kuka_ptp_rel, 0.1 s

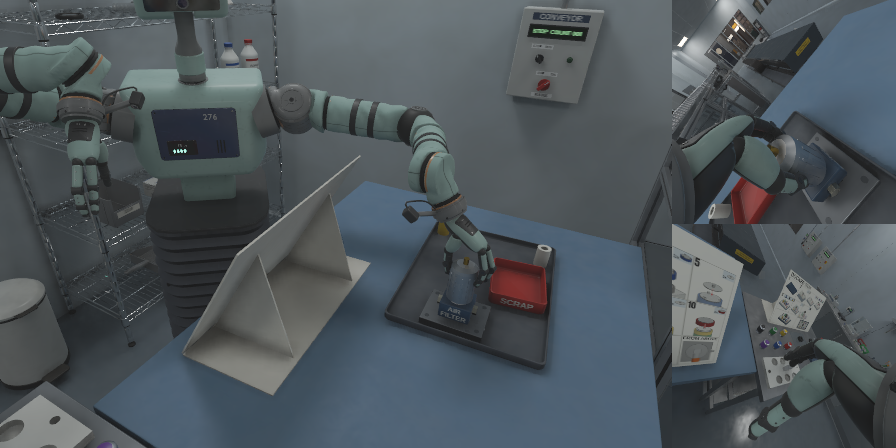R joints 111 66 -71 119 -133 104 -134, 473 -119 1133, 0 0 -100, 100 0 0, 81, tips 13 -10 103, 18 89 104, 3 89 105. L joints 51 81 -39 90 81 -91 96, 556 499 962, 0 -1 -100, -70 -71 1, 43, tips 14 -12 105, 21 -68 105, 6 -67 105. Torso joints 231. Base. Camera 1164 127 1454, -85 17 -50, 19 98 2

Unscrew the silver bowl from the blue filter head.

L: PTP_REL {A1 3.62, A2 -2.98, A3 -2.62, A4 -3.10, A5 3.60, A6 -10.51, A7 14.36}
L: GRIP(28.5)
